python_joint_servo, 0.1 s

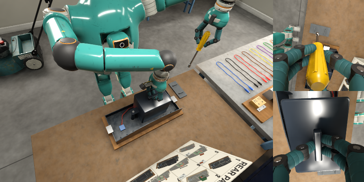R joints 108 28 -85 79 107 -84 -108, 454 36 190, -4 0 -100, -100 1 4, 7, tips 0 -13 144, 12 11 146, -12 11 146. L joints 109 87 -72 103 -64 106 54, 391 318 364, 0 0 -100, 99 16 0, 13, tips 0 16 145, 12 -12 145, -12 -16 145. Torso joints 486. Base. Camera 704 -227 742, -46 31 -83, 47 88 6
right.servo_j([1.887, 0.493, -1.477, 1.380, 1.868, -1.463, -1.888])
right.gripper.move(0.007)
right.move_thumb(0.000, -0.013, 0.144)
right.move_index(0.012, 0.011, 0.146)
right.move_middle(-0.012, 0.011, 0.146)
left.servo_j([1.906, 1.511, -1.260, 1.800, -1.122, 1.846, 0.943])
left.gripper.move(0.013)
left.move_thumb(0.000, 0.016, 0.145)
left.move_index(0.012, -0.012, 0.145)
left.move_middle(-0.012, -0.016, 0.145)
torso.move(0.486)
base.move(0.000, 0.000, 0.000)

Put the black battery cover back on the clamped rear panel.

right.servo_j([1.883, 0.492, -1.478, 1.381, 1.864, -1.460, -1.887])
right.gripper.move(0.000)
right.move_thumb(0.000, 0.022, 0.122)
right.move_index(0.012, -0.017, 0.131)
right.move_middle(-0.012, -0.023, 0.124)
left.gripper.move(0.000)
left.move_thumb(0.000, -0.003, 0.136)
left.move_index(0.012, -0.001, 0.141)
left.move_middle(-0.012, 0.005, 0.136)
